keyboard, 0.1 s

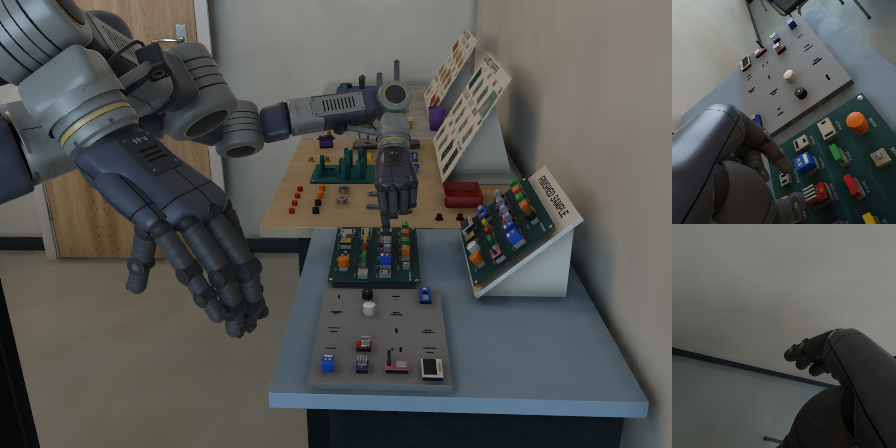R -123 257 486, 0 100 0, 90 0 -45, 96, tips 15 -12 123, 21 106 124, 4 106 125, -13 107 122, -28 104 102. L 81 476 1157, -1 100 -8, 4 8 100, 9, tips 15 -30 124, 16 -65 125, 6 -43 74, -10 -40 66, -22 -40 59. Base. Camera 1355, -1 38 93, 100 3 0

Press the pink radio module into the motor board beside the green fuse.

L> z19 thumb -1 12 2 index -1 -13 1
